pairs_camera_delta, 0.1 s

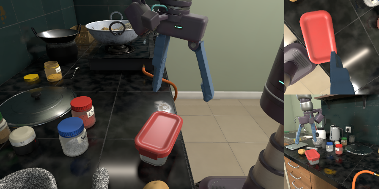R 45 -23 494, -12 83 54, -90 -32 30, 114. Camera 1236, 0 -86 -51

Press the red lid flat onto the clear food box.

position x=+2 y=-4 z=-2 rotation rx=+0.4 ry=+0.5 rz=-0.6
